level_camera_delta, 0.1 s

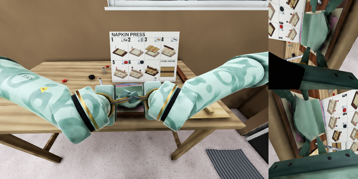R 44 276 261, -13 68 72, -4 -73 68, 24. L -78 274 241, 4 68 73, 4 73 -68, 23. Base. Head -3 41. Camera 359, 0 66 75, 100 0 0

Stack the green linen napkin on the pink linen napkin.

R514498501493502498501 L486498501493498502502 B500500500
